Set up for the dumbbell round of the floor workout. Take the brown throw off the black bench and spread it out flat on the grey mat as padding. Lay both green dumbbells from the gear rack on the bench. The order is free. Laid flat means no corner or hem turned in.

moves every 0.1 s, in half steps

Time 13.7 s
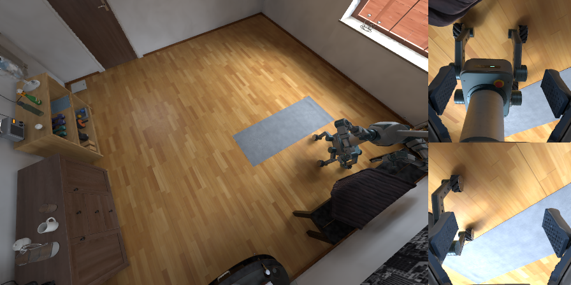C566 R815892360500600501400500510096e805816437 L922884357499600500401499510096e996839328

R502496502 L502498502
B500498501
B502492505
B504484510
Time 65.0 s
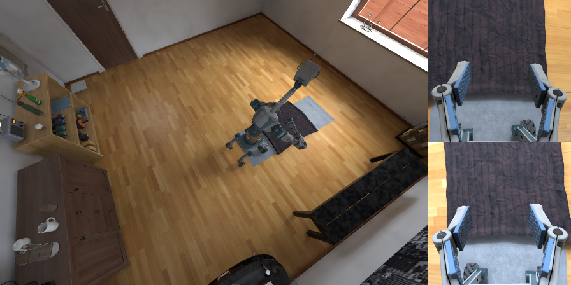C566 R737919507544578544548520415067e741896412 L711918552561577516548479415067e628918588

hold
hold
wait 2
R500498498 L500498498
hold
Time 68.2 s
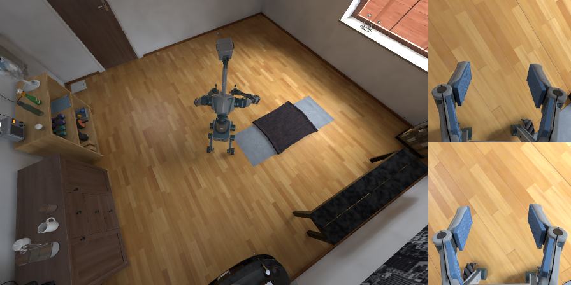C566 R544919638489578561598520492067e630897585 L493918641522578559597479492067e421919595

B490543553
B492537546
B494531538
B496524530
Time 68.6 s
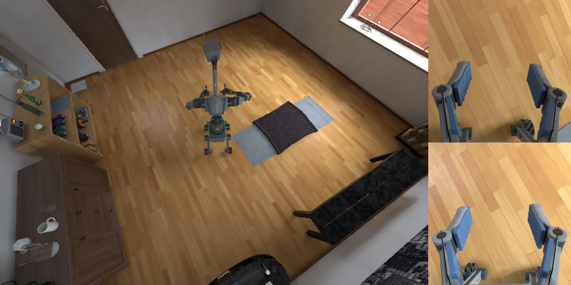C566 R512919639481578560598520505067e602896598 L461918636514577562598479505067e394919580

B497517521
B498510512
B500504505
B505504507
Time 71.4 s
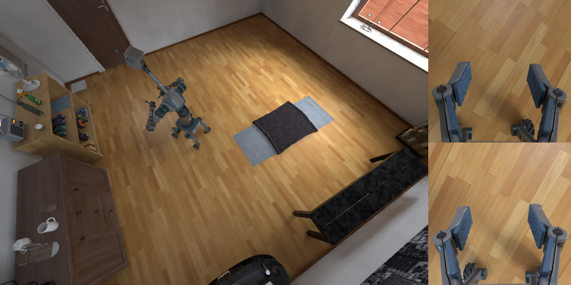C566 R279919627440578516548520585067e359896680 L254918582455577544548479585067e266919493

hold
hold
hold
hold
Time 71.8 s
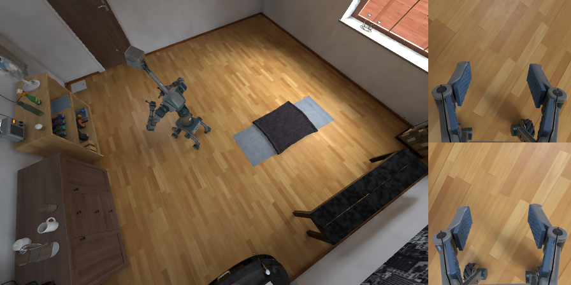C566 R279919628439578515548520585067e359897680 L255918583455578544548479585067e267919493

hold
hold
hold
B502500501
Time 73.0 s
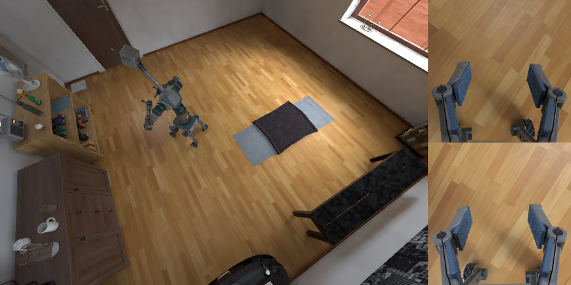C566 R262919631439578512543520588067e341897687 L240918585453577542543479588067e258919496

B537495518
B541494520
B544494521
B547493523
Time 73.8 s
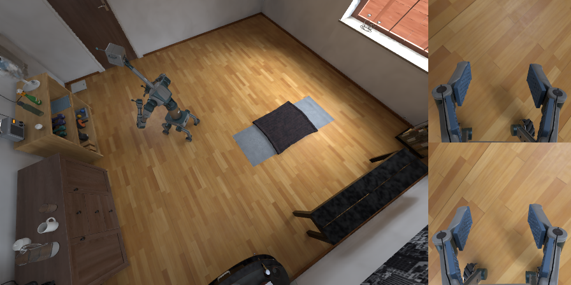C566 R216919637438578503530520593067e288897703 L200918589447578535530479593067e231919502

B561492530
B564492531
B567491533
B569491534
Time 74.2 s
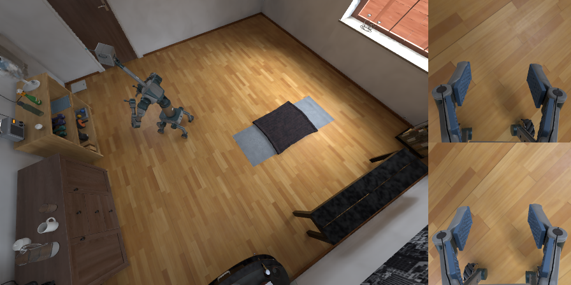C566 R184919638438578497521520596067e251897710 L173918588444578529521479595067e213919505

B570491534
B571491534
B573491535
B574491536
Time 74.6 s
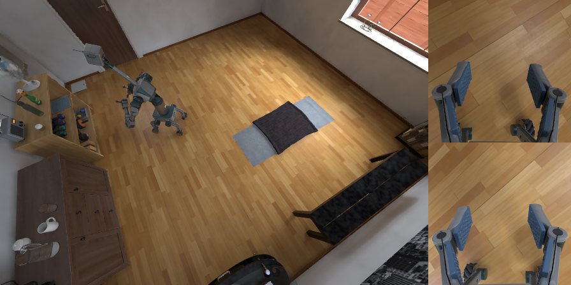C566 R150919635438578491511520597067e208897714 L144918584441577523511479597067e193919505

B575491537
B576491537
B576491537
B576490537
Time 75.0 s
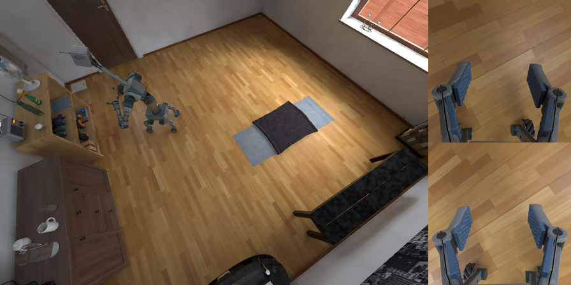C566 R114919627440578484500520598067e163897712 L114918576439578517500479598067e171919503

B576490537
B576491537
B575491537
B575491536
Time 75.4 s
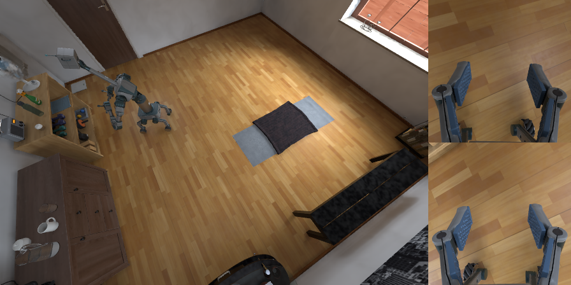C566 R079919616442578477489520597067e118897706 L085918565438578510489479597067e149919499

B574491536
B572491535
B570491535
B569491534
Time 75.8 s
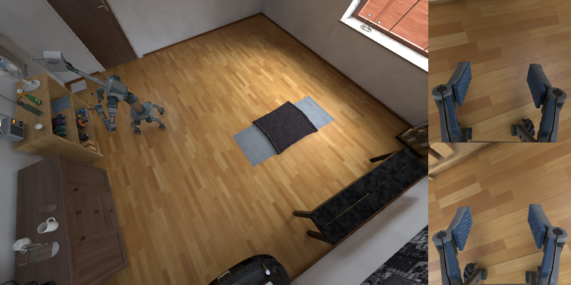C566 R047919602444578471479520596067e077897695 L058918552437577503479479596067e129919493

B568491533
B566491532
B563492531
B561492529
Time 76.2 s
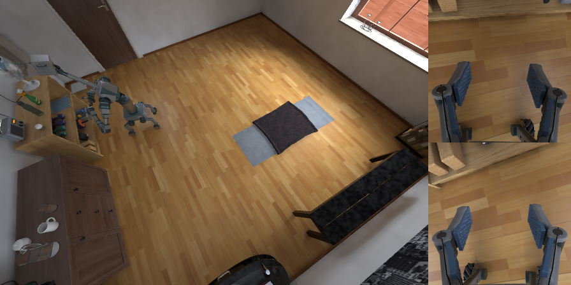C566 R020919586447578466470520593067e040897682 L036918538437578497470479593067e112919486

B558493528
B555493527
B553493526
B550493524
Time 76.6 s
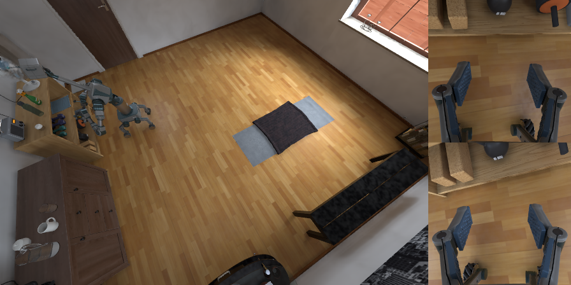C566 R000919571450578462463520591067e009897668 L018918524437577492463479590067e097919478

B546494522
B542494521
B539494519
B536495517
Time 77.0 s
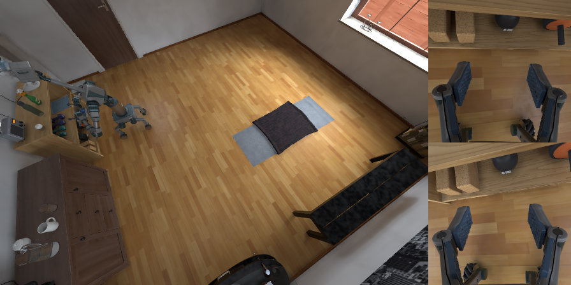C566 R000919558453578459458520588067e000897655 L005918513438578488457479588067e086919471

B532496516
B528496514
B523496512
B520497510
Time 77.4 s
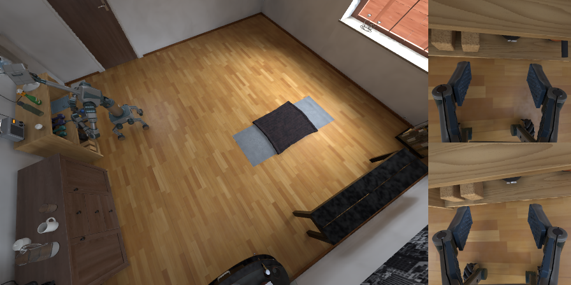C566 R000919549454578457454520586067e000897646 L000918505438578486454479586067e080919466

B516498508
B512498505
B507499503
hold
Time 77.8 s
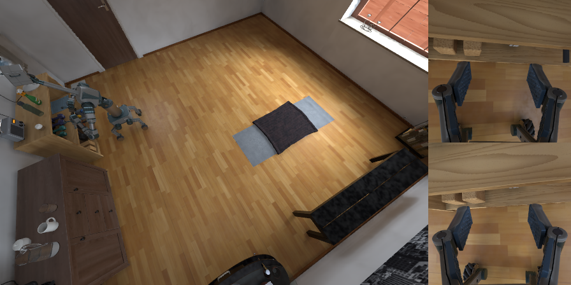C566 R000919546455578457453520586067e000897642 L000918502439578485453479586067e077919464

hold
hold
hold
R491498493 L490500495
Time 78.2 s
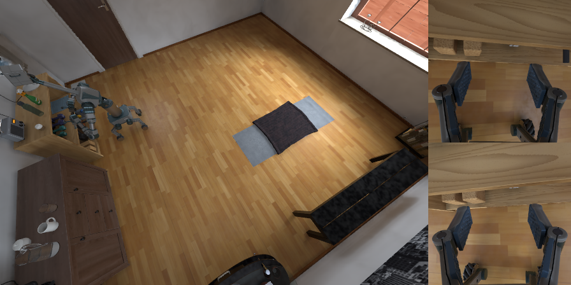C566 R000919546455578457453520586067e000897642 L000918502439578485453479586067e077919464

R479500483 L473500490
R462504469500498498500 L453504481502502500500
R447506456500498496497 L434506475504502498497
R432508443500496496500e488494467 L415510466504502498500
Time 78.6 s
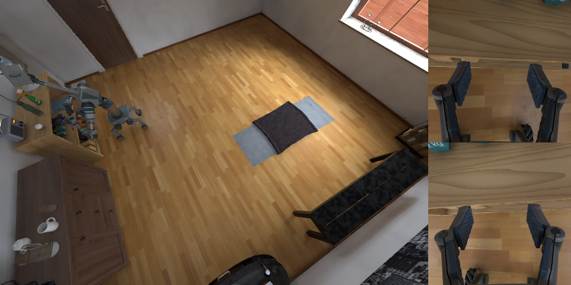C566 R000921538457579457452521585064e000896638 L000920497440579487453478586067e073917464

R423510435498496496500e487492459 L403512463504502498496
R419510434498496496500e489494453 L399510459504504500500
R417508434498496496497e490494447 L397508459504504500500
R417508432e492492440 L397510459
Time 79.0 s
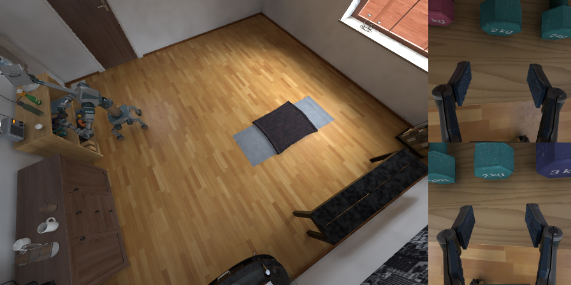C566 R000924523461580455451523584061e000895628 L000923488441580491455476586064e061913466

R419508434498498498500e493492436 L399510459502502500500
R428508441498496498500e496492438 L409508464504502500497
R438506450498496496500e496492444 L424506469502502500496
R455502463e499492456 L446502478502502502500
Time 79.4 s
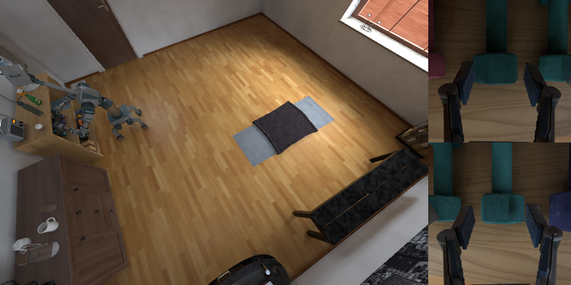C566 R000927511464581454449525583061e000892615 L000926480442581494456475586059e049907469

R472500476498500500497 L467500486
R487496489498500502497 L483496493
R498496496498500502497
R502498502500500500500
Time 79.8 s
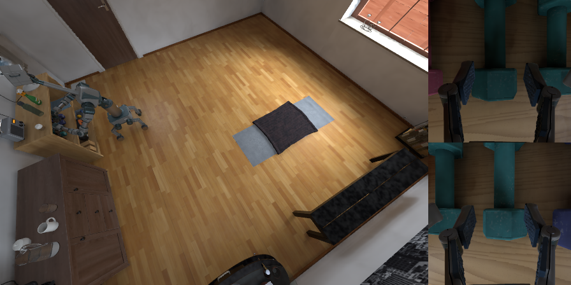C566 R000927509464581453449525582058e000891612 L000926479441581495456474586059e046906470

hold
hold
R502496500
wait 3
R489498493 L490498495
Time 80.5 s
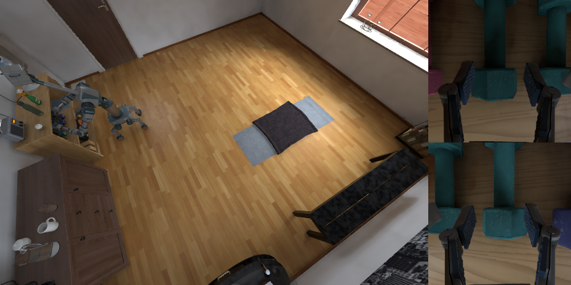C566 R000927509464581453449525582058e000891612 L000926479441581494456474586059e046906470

R475504484500500500503 L475502486500500498503
R462514477502500498500 L461512481500500494500
R458524473504500494500 L454520477501500492500
R464532475507500487500 L463530483505500488500
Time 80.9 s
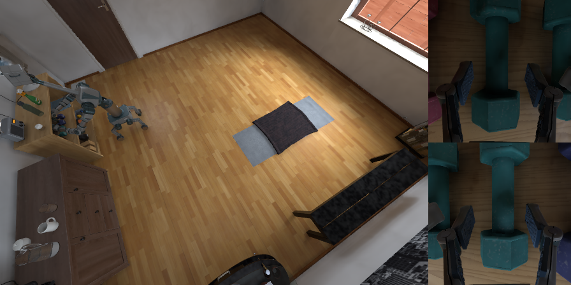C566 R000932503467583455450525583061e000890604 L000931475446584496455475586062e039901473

R478538480509500483500 L475538490509500483500
R491538485507500485500 L484538497507500485500
R495534488505500492500 L488532501505500492500
R497524492 L492522503
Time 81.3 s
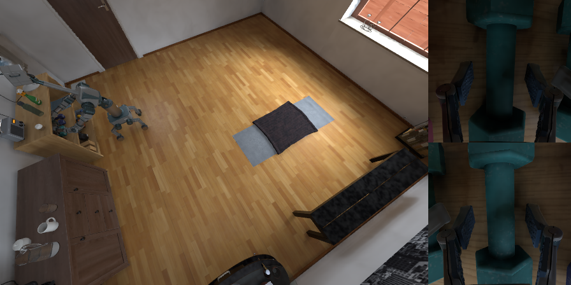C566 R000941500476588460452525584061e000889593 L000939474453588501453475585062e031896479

R500512496 L496512500
R500502500500500500500 L500504500
L502498502
hold
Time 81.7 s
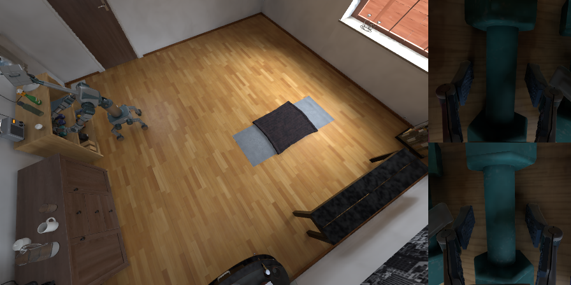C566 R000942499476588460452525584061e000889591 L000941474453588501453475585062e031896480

R502498502500500500460 L502498502500500498460
R502498502500500500460 L502496502500500498460
R502496502500500500460 L502496502500500500460
R502496502500500500460 L502498502500500502460
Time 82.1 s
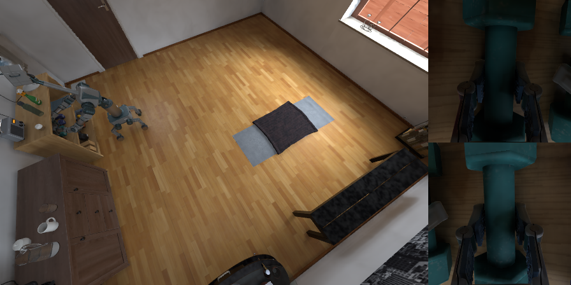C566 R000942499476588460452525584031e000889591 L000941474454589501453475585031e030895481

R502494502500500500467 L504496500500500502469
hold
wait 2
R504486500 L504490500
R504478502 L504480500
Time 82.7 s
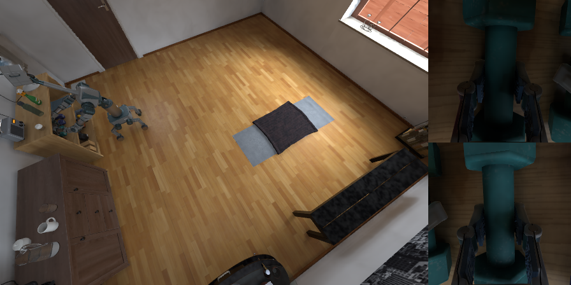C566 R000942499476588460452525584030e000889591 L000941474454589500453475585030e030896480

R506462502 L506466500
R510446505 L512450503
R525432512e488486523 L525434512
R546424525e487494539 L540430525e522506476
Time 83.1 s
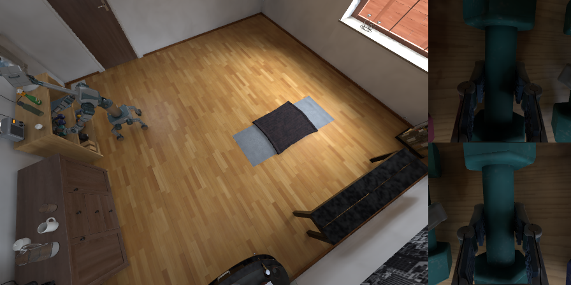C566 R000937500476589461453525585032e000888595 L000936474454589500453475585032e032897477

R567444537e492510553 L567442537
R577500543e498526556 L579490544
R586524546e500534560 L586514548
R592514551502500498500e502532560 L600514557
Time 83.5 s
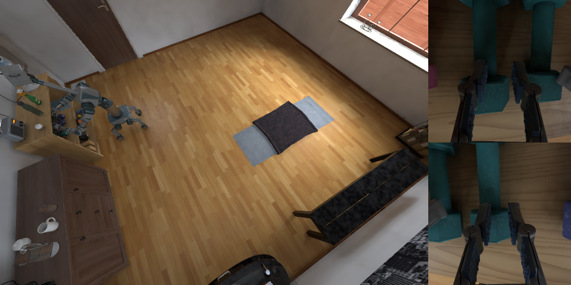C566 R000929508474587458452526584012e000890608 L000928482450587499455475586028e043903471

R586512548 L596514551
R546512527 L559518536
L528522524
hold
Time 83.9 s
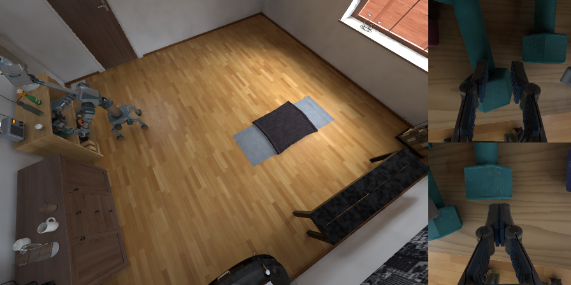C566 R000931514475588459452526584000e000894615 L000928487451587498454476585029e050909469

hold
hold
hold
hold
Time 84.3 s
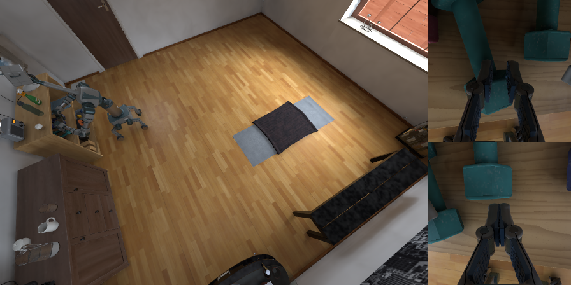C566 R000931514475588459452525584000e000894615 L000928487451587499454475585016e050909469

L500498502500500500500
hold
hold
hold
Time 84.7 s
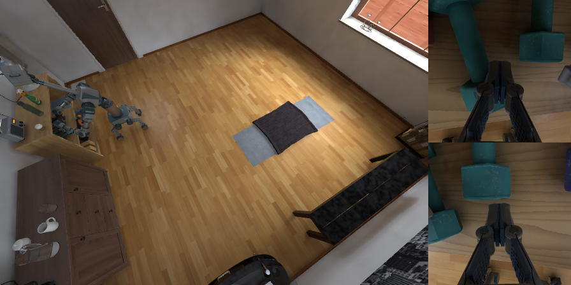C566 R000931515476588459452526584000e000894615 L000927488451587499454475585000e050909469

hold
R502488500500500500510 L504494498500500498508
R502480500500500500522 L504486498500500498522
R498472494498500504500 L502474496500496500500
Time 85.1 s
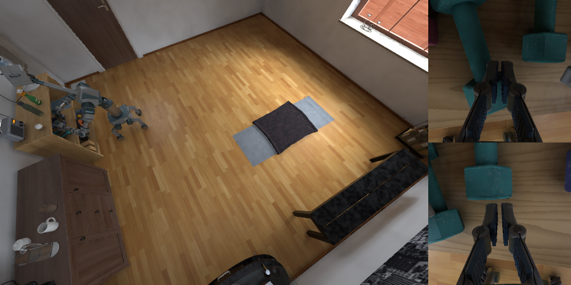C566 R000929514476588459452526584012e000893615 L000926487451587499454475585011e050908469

R491470487496500506537 L504472494500492502539
R482478471493500513500 L513478489502484504500
R473490460491500517532 L521486486504478506532
R477496464493500517500 L519494487504480506500
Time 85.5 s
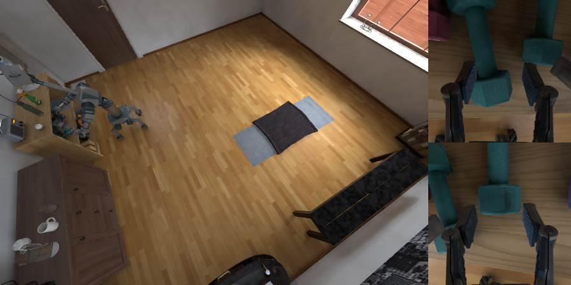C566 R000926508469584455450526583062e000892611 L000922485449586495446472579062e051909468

R482496473495500512500 L515496491502486504500
R491496487 L510496495500492502500
R498496496498500502500
hold
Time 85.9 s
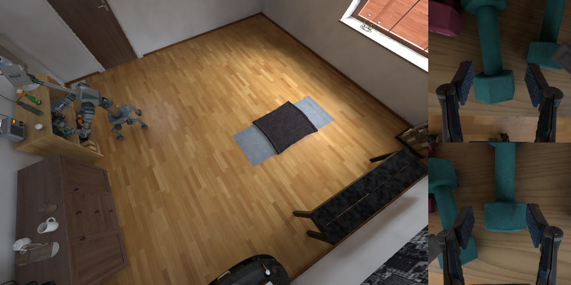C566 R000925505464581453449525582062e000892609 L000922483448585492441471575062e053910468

R502498502
hold
hold
R502498502
L502498502
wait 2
L502496502
hold
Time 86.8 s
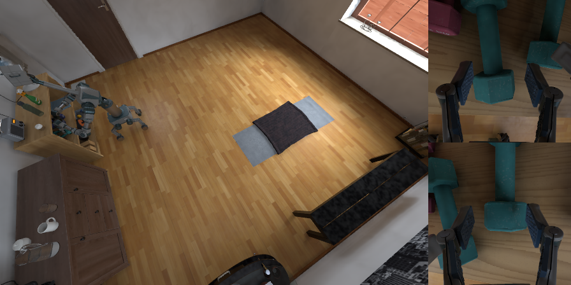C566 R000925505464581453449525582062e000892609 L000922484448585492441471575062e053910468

R498500498 L500500500502498498500
R487504493 L496504498504496496500
R475508484 L490512495505494492500
R460514477 L485522489507490487500
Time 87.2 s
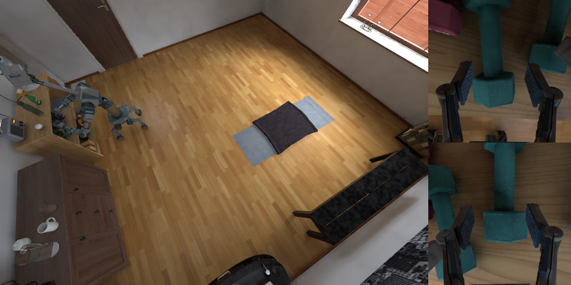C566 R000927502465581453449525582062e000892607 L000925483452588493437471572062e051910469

R458522473502500496497 L481532487509488487497
R460530475503500492500e506488449 L481538487509488489497
R472536480505500488500 L481538489505490492497
R485538487507500485500 L483538491
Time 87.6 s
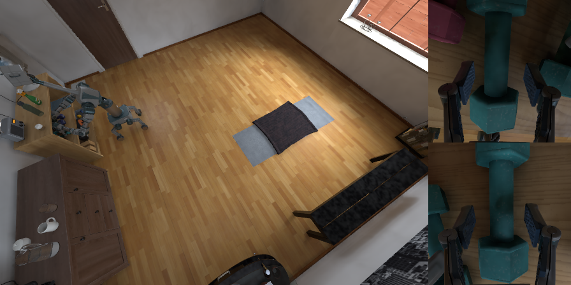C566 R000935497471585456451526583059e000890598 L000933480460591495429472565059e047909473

R493536488507500485500 L487538493
R497530488505500492500 L490532497500500500500
R499522492 L490522499
R498514496500500500500 L494512500
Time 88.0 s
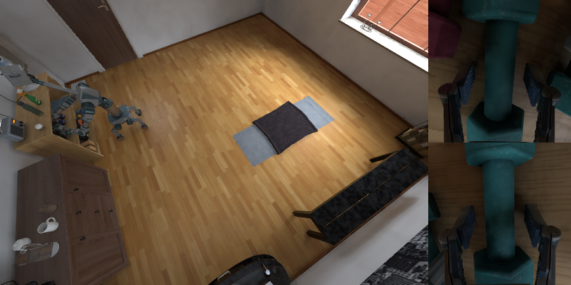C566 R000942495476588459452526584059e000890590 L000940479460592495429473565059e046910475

R498506498 L498506500
hold
hold
R502500502500500500460 L500502500500500500460
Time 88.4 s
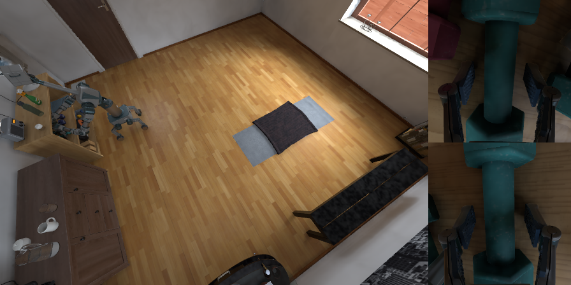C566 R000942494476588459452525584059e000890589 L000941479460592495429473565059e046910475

R502500502500500500460 L500502502500500500460
R502500500500500498460 L500502502500500502460
R502500500498500498460 L498502502502500502460
R500498500498500500469 L500500500502500502490
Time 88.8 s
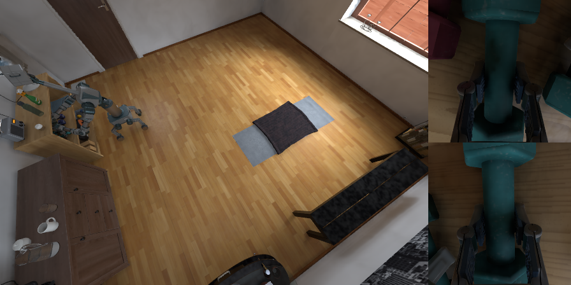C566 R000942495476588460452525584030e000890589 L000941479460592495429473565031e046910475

L498500500500500502490
L500500500500500502490
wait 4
R500496500 L498496500
R500490500 L498490500
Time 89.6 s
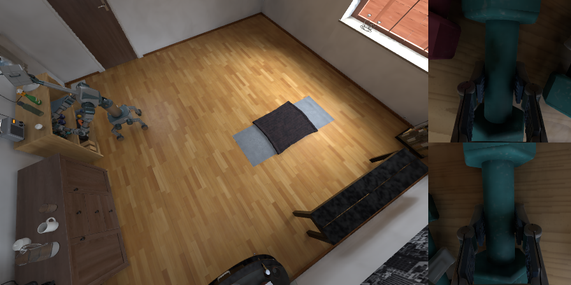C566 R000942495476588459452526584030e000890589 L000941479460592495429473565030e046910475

R500478500 L500480500
R500466500 L500466500
R502448502 L500450500
R502434502 L500434500500500502500
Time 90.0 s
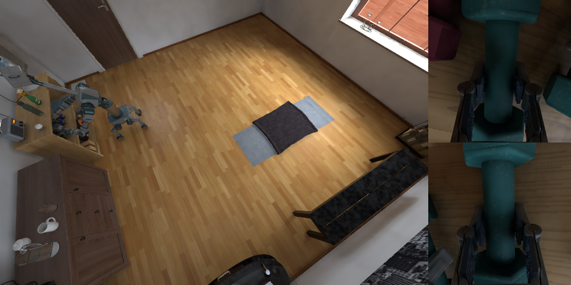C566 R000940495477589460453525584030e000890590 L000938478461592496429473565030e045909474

R504434500 L502436504e487474493
R508440503 L506444506
R508460505 L508464503
R504474504
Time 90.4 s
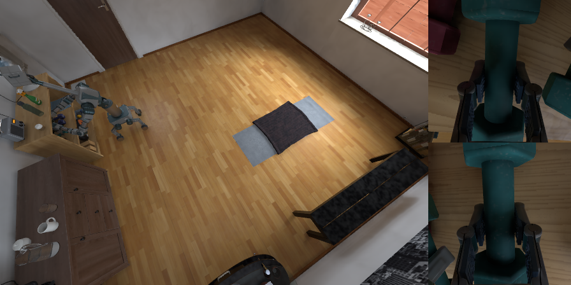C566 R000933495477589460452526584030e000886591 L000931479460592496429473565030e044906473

hold
hold
hold
hold
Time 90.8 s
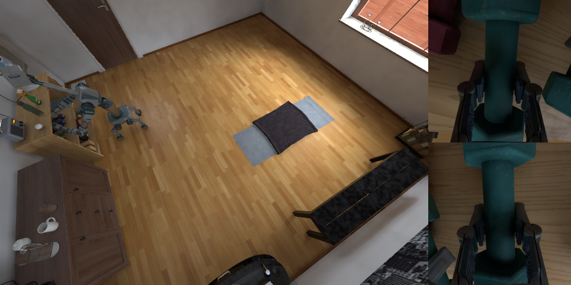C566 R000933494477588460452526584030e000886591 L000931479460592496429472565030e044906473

R506480506 L506482504
R509478507 L508482503
L508480503498500502500
R508480505
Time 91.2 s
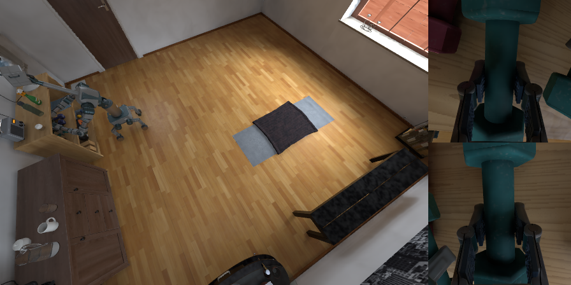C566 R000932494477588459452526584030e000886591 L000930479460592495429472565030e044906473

hold
hold
R511482509 L511482507
R519482513 L517480511
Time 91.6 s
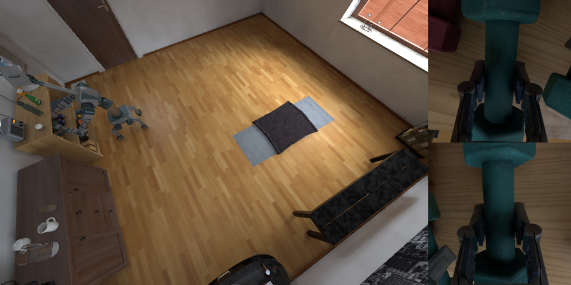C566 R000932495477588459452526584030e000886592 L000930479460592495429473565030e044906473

R530482520e497508516 L527480516
R540480527e494512527 L537480519
R555478536e495516538 L548480525498502502500
R565480543e495520546 L556480528500506502500
